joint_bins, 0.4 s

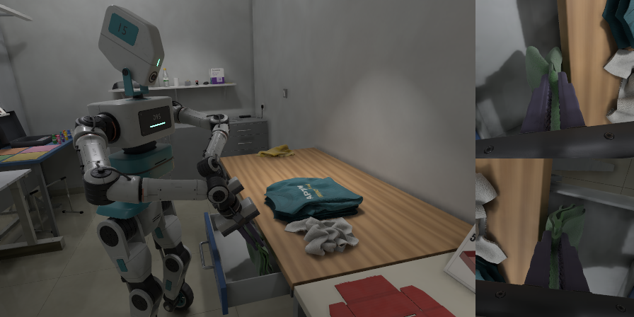R joints 66 41 -78 75 -98 53 87, 621 -187 850, 34 36 -87, -75 -45 -48, 10. L joints 82 -9 -109 70 58 -78 32, 538 -60 850, 47 17 -87, 71 51 49, 10. Torso joints 395. Base. Camera 846 -916 1381, -34 89 -29, 94 35 -5

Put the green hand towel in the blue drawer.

112 122 131 116 125 97 116 12 116 119 112 110 109 132 135 12 128 128 128 128
